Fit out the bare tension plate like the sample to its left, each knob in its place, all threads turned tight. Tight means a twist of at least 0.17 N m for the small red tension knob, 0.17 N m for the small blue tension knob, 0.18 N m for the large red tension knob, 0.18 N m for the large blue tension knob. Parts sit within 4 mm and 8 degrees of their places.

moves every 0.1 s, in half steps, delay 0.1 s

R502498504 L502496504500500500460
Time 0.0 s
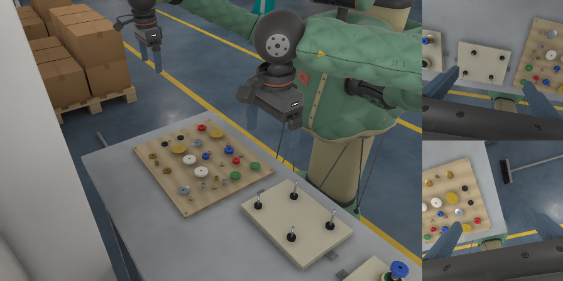C537 R449605500500600500448500586110e460569625 L530600382500600500448500586110e653566363

R500498513 L496502509500500500460
R497498530 L487510520500500500460
R491496558 L473524540500500500477
R486498588e513524567 L456538564e439488504
R482498607e520528584 L443554582e423482507
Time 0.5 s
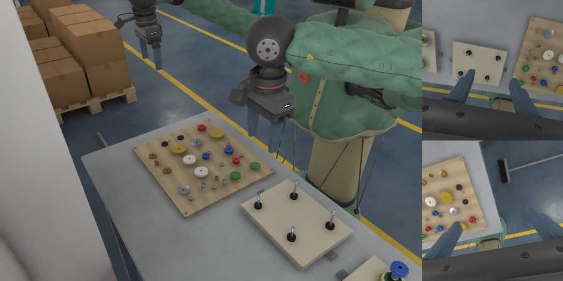C537 R447605511500600500448500586110e462572635 L524605389500600500448500586059e647565363

R483498614e523534587 L435562593e409484510
R485496613e526538583 L432566597e401488512
R485498608500500500500e527538581 L431568595e394490515
R486498589e522532563 L434566591e393492518
R492498564e516524541 L435566593e388496522
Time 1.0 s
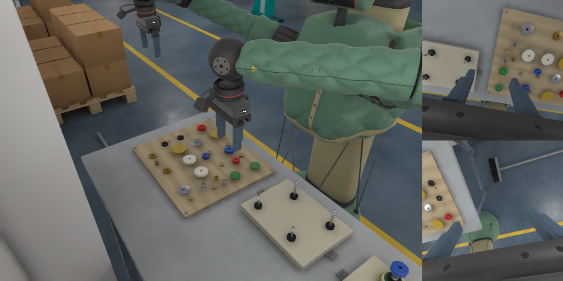C537 R443605536500600499448501585110e469580654 L508621411501600500448500585059e629561366

R497496535 L434566591e386500528
L432568592e382504532
R503496501 L434566591e381508535
L433568594e377514541
L433566594499500503500e379518545
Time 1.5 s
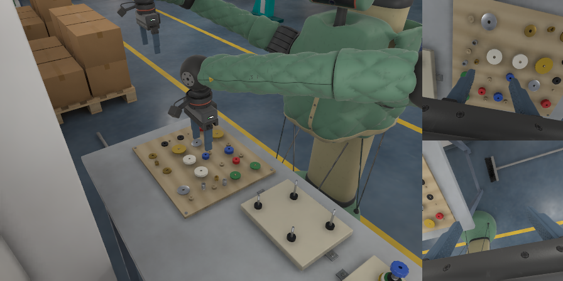C537 R441606543500600500448500586110e472583661 L488641438501600500448500586059e595560376

L435564593e382522550
L437562589e385526553
L441560583e394530553
L453544563e417528544
L470530544
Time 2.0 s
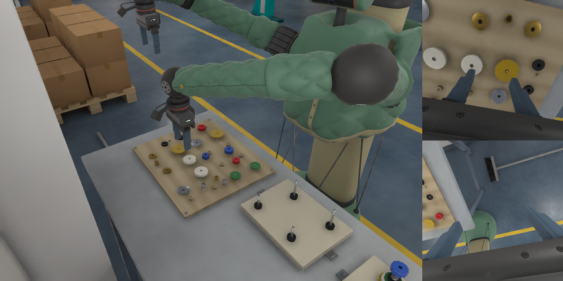C537 R441606543500600500448500585110e472583661 L472657460500600499448501585059e570565388

L486512521
L498502505
hold
hold
hold
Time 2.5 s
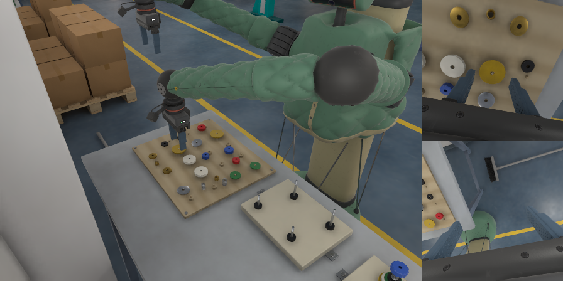C537 R442605543500600500448500586110e472583661 L470659462500600500448500585059e567566390

hold
R504496498
R505494497 L504494498
hold
R504494500
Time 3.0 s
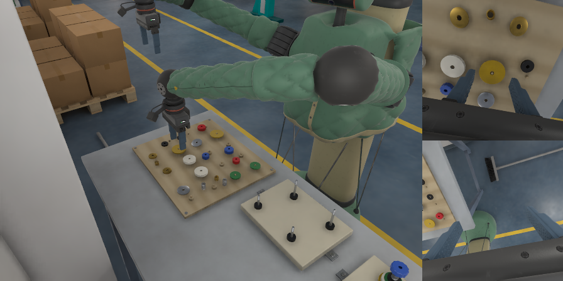C537 R442605543500600500448500586110e472583661 L469659462500600500448500585059e567566390

hold
hold
L504512500
L504526498
L504532498
L502524499
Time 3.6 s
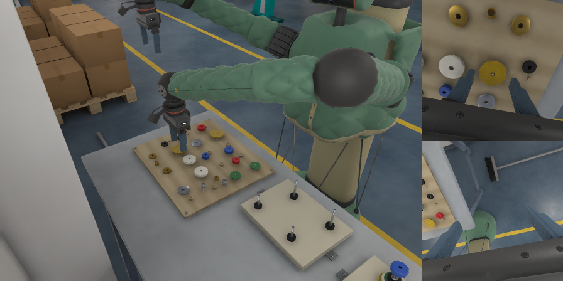C537 R442605543500600500448500586110e472583661 L470663462500600500448500585059e566568389

L503514501
hold
hold
L502496499500500500486
hold
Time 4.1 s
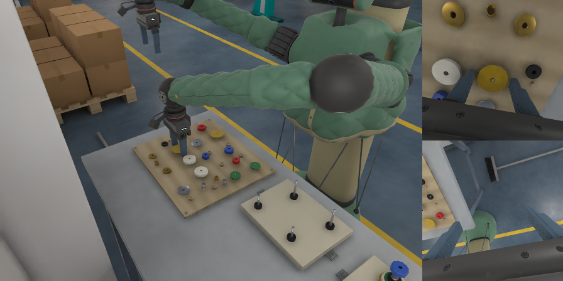C537 R442605543500600500448500586110e472583661 L470666462500600500448500585059e565569389

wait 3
L503498501500500500496
hold
hold
L504498498
L504496498e491504504
L502482499e494498505
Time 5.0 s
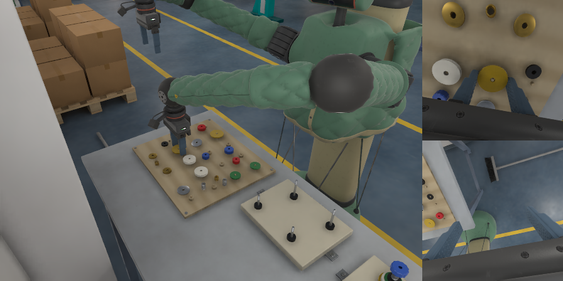C537 R442605543500600500448500586110e472583661 L470665462500600500448500585049e565569389

L504464498e500492504
L515438490e516482496
L532420475500498500500e538474486
L563428451500496500500e567476464
L589454431502494499500e589490449
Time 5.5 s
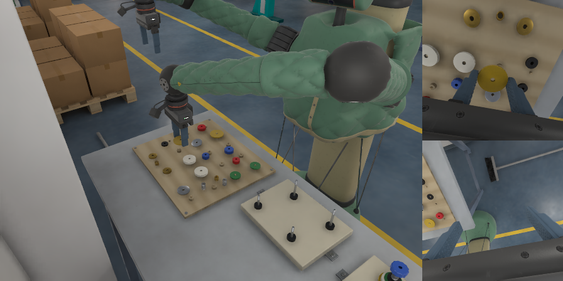C537 R442605543500600500448500585110e472582661 L476651457500600500447500585049e576562386

L601472416502492499500e602500440
L605482414500492500500e607506442
L608486412499492498500e615512443
L607488415499492498500e615518447
L607486413499492498500e621522451
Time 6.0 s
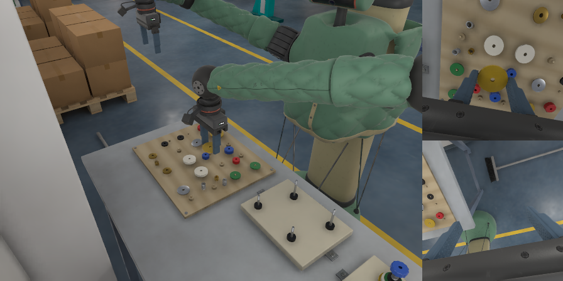C537 R442605543500600500448500586110e472583661 L503646435500600500441500581049e608562370

L607486413499492498500e622528457
L607488413500492500500e627534463
L608488412500492500500e632540468
L608486412499492498500e630550473
L607486413499492498500e627554481
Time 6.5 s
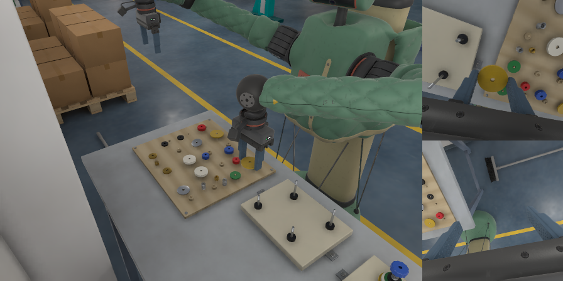C537 R442605543500600500448500586110e472583661 L530643413500600500436500577049e645572361

L607488411499492498500e630562487
L607486413499492498500e626568493
L607488413499492498500e625572500
L607488413499492498500
L600486419499492498500
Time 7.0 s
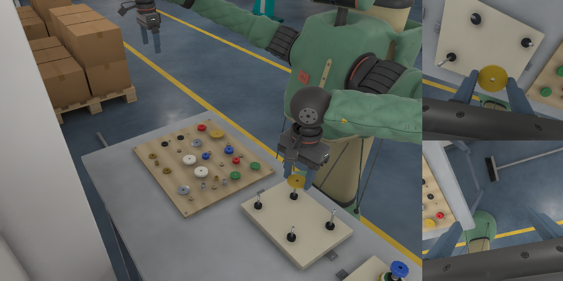C537 R442605543500600500448500586110e472583661 L558641390500600500430500572049e681591360

L590488429499494498500
L564490448499496498500
L539492467
L517494485
hold
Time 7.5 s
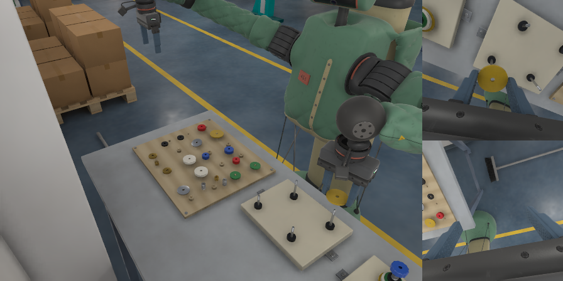C537 R442605543500600500448500586110e472583661 L573639378500600500428500569049e696605363

hold
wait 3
L500496504
hold
hold
hold
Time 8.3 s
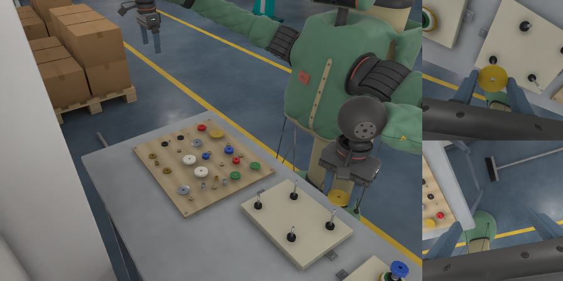C537 R442605543500600500448500585110e472583661 L572639378501600500428500569049e696605363

L501514502
L501534502499500503500
L501544502
L501542502500502500500
L501538502500514500500
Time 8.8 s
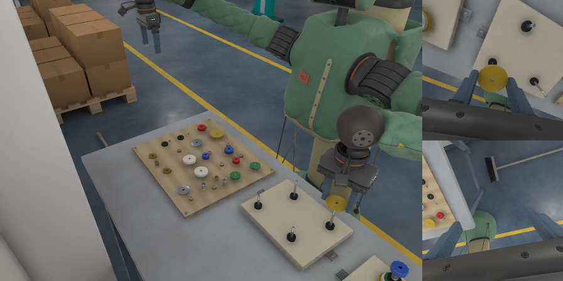C537 R442605543500600500448500586110e472583661 L572645378500600500428500570049e697608363

L501534502500534500500
L503524501500564500500
L501512502500582500500
L502504504500560500500
L502498504500524500500
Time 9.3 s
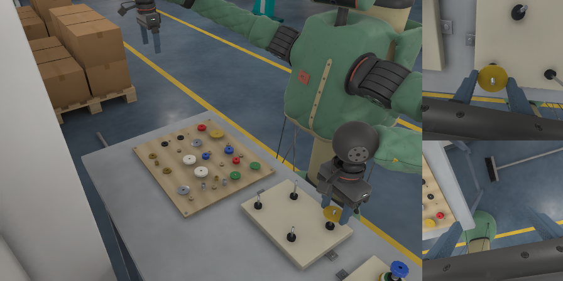C537 R442605543500600500448500586110e472583661 L572653378500600500462500592049e697610363

L501496502
hold
L501498502
L501506502
L501518502
L501530502
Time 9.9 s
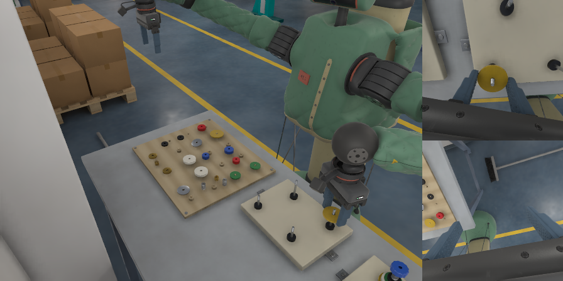C537 R442605543500600500448500586110e472583661 L572655378500600500472500596049e697611363

L501538502
L501532502
L501520502
L501508502
hold
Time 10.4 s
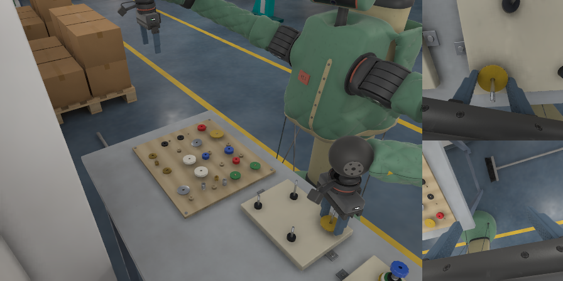C537 R442605543500600500448500586110e472583661 L572663378500600500472500596049e698613363

hold
L501498502500500500510
L501498502498500501508
hold
hold
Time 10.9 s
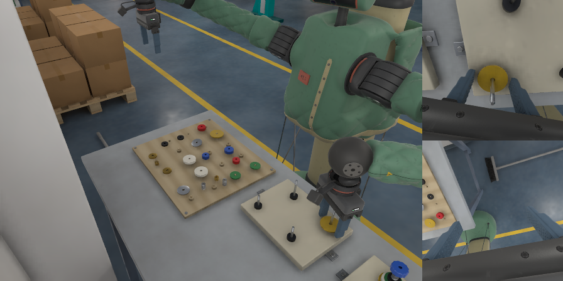C537 R442605543500600500448500586110e472583661 L572663378500600500472500596057e698613363

hold
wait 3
L501482502
L501464502
L502440504
L500422504500500500494
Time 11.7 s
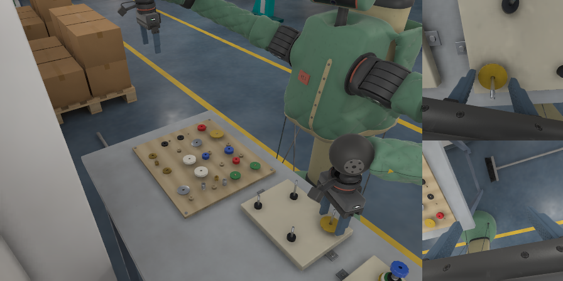C537 R442605542500600500448500586110e472583661 L572659378500600500472500596057e697612363

L486424512
L467442523500498500500
L436466543500494500500e419430480
L411484560500492500500e393414478
L395494572500490500500e371410479
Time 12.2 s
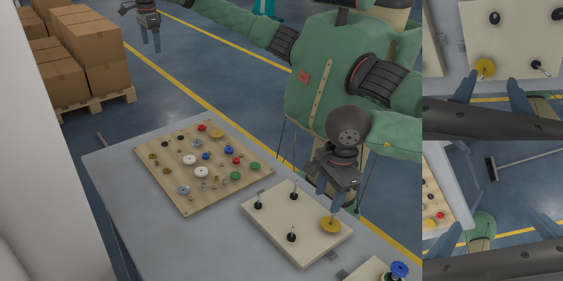C537 R442605543500600500448500586110e472583661 L563645384500600500469500595051e683598359

L394500575500490500500e365420485
L393508576500490500500e357428491
L393512573501490502500e359438499
L394518571501490502500e357450504
L394524571501492502500e355458510
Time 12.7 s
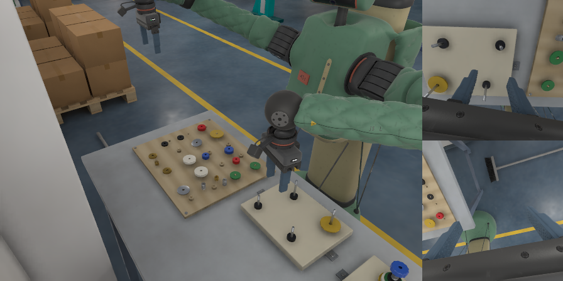C537 R442605543500600500448500585110e472583661 L535647403501600500461501592051e649580358

L393528573501490502500e352466516
L393528573501490502500e353472524
L396526570501490502500e358484528
L397526567501492502500e362492533
L404524563499492503500e372496535
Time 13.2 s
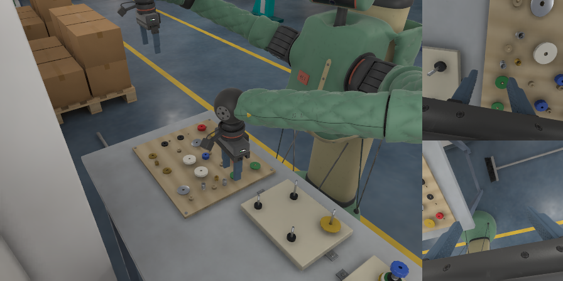C537 R442605543500600500448500586110e472583661 L507654421501600500453501588051e613573364

L416522555499492503500e387504534
L439514539501494502500e418506528
L463508525501496502500
L485500510
hold
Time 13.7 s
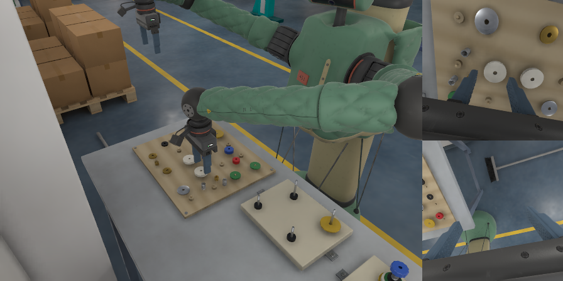C537 R442605543500600500448500585110e472583661 L489659433501600500448501585051e595572370

hold
hold
hold
hold
L504498498
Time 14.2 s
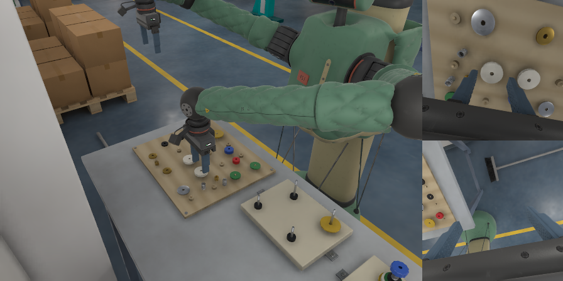C537 R442605543500600500448500586110e472583661 L489659433500600500448500585051e595572370

hold
L504498498
L504498498
hold
hold
L502510499
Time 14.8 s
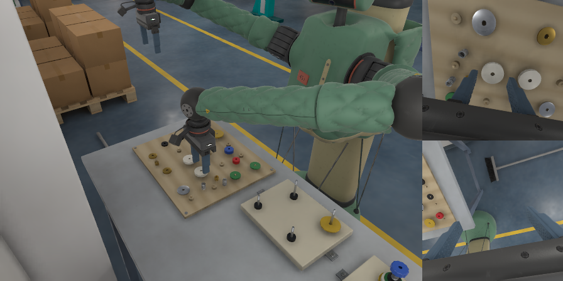C537 R442605543500600500448500586110e472583661 L489659432500600500448500585051e596572370

L502522499
L504528498
L504522498
hold
hold
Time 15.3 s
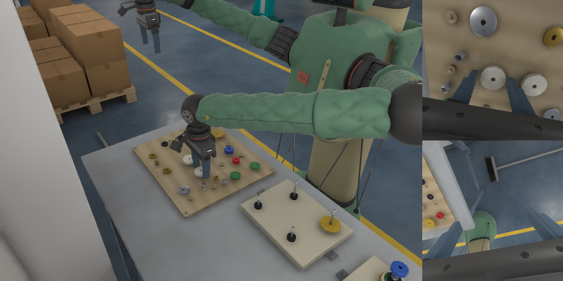C537 R442605543500600500448500586110e472583661 L490665432500600500448500585051e594575369

L503498501
L503498501500500500486
L502498499
hold
hold
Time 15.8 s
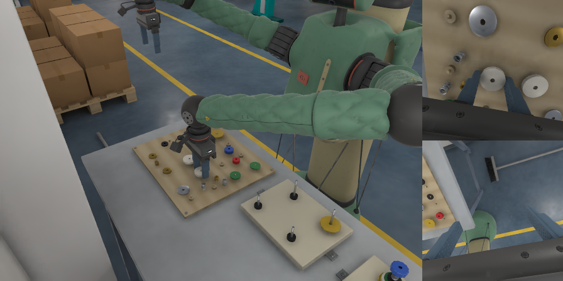C537 R442605543500600500448500586110e472583661 L489665432500600500448500585041e594575370

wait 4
L502484499
L504466498e500488504
L514440493e516478501
L531424482e536476496
L560430463500494500500e566488480
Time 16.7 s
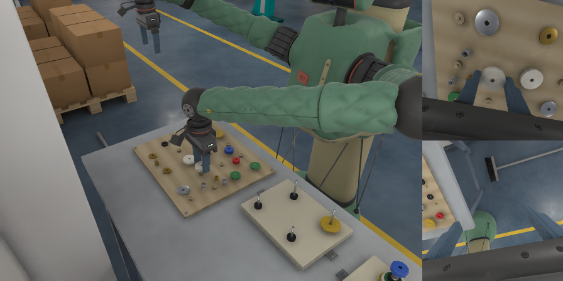C537 R442605543500600500448500585110e472583661 L492655430500600500448500585041e600570369

L587450446500490500500e594502469
L605472432500490500500e612512464
L611484427502490499500e620520467
L610486429501490497500e618524472
L612488429499490498500e623534474
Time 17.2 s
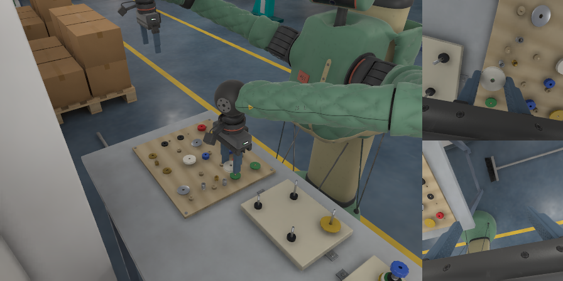C537 R442605543500600500448500586110e472583661 L518647413500600500441500580041e632573361

L610488429499490498500e622542480
L610488429500490500500e623546488
L611492427500490500500
L612494429499490498500
L610498429499490498500
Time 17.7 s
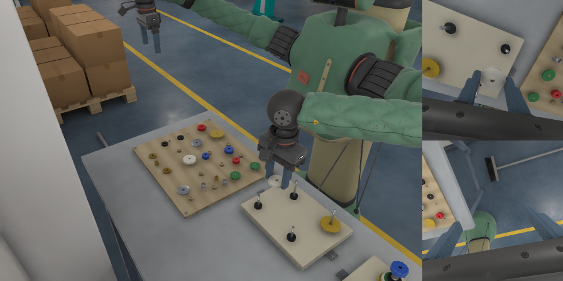C537 R442605543500600500448500586110e472583661 L546645395499600500434499575041e667587358

L607500429499490498500e614572510
L603500433499490498500e606568516
L589498445499492498500
L564498459
L540498473499498498500
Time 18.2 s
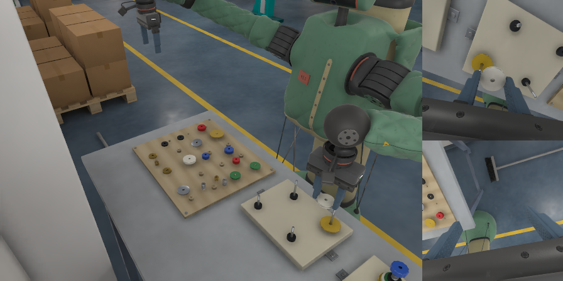C537 R442605543500600500448500586110e472583661 L570645379500600500428499570041e694606362

L519496488
hold
hold
hold
hold
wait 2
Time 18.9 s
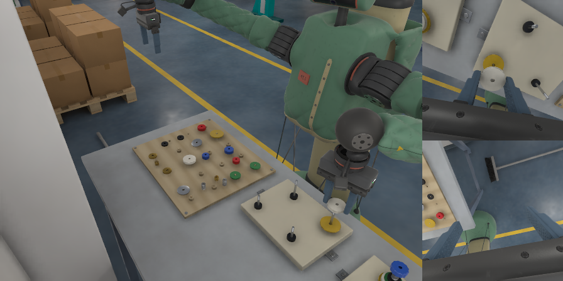C537 R442605542500600500448500585110e472583661 L572645378500600500428500570041e696608363

L500496504
hold
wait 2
L501508502
L501518502
L501528502500514500500
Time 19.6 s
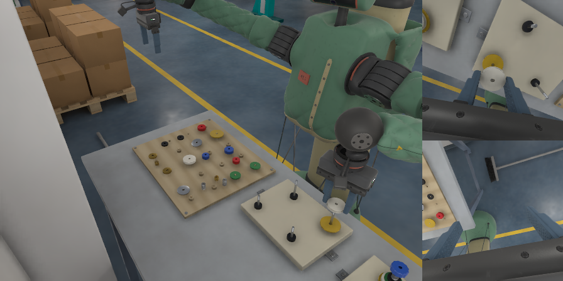C537 R442605543500600500448500586110e472583661 L572647378500600500428500570041e696608363

L501530502501534502500
L501524502500564500500
L501512502498582501500
L502504504498562501500
L502504504500526500500
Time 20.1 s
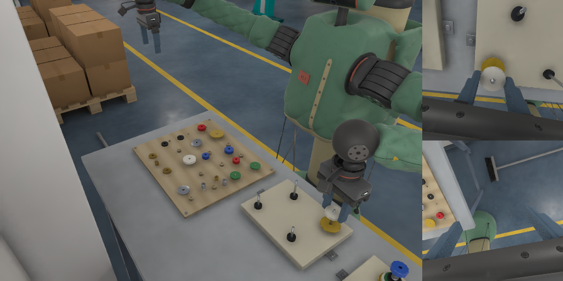C537 R442605543500600500448500586110e472583661 L572653378500600500467500595041e697611363

L501498502
hold
L501498502
L501514502
L501530502
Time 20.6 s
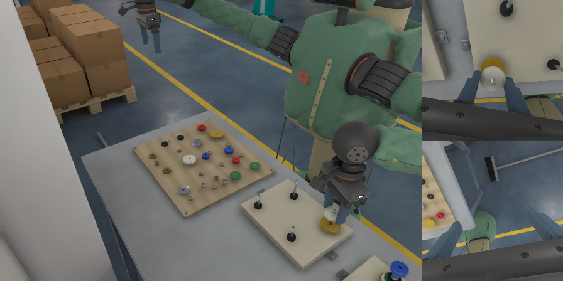C537 R442605543500600500448500586110e472583661 L572653378500600500472500596041e697611363

L501536502
L501532502
L501520502
hold
hold
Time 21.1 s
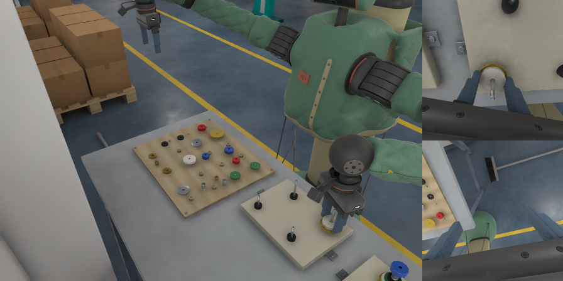C537 R442605543500600500448500586110e472583661 L572661378500600500472500596041e697613363

L502498504500500500510
L502498504500500500508
hold
hold
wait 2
L501482502
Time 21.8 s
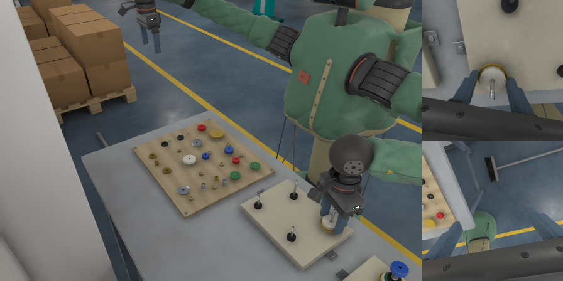C537 R442605543500600500448500586110e472583661 L572661378500600500472500596049e697613363

L501464502
L501440502
L498426505500500500494
L487432522500498500500e473462491
L471448546500494500500e455450487
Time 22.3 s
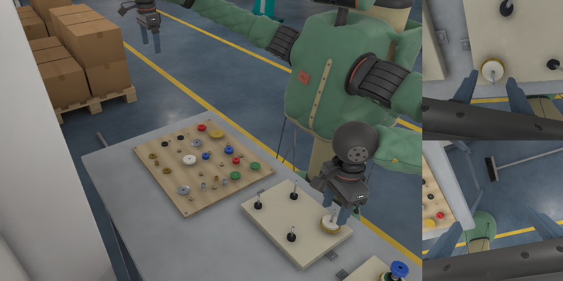C537 R442605543500600500448500586110e472583661 L572649379500600500472500596049e695609362

L453470575500490500500e431434483
L437488598500490500500e405426480
L430498611500488500500e388420482
L427502614500486500500e381418486
L428504612501486502500e374422494
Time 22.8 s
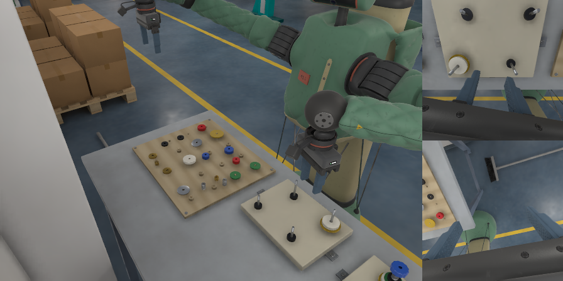C537 R442605543500600500448500586110e472583661 L557645400501600499463501593043e673590358

L428510612501488502500e365430498
L431528608501488502500e360442503
L435546602501488502500e360456507
L441552592503488501500e367470511
L450546579503488501500e381482512
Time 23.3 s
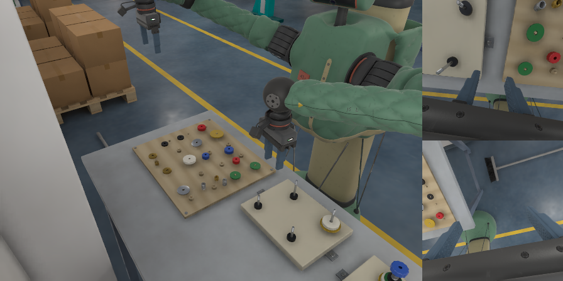C537 R442605543500600500448500585110e472583661 L539652428501600499453501588043e640576359

L462534559501492502500e407490511
L478522538501496502500e439496508
L492510515501498502500
hold
L502498499
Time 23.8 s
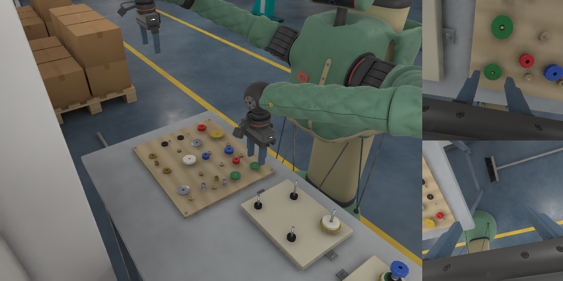C537 R442605543500600500448500585110e472583661 L532659439500600499448501586043e626573361

hold
hold
hold
L504498498
hold
L503498496
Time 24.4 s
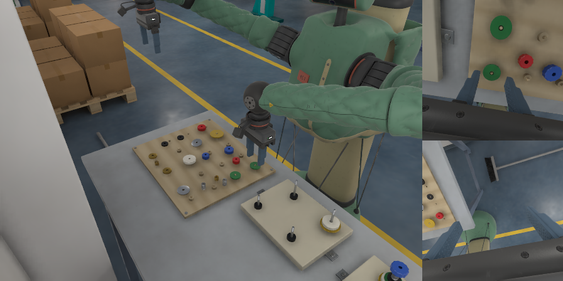C537 R442605543500600500448500586110e472583661 L532659439500600500448500586043e627573361

hold
hold
hold
L503512501
L503524501
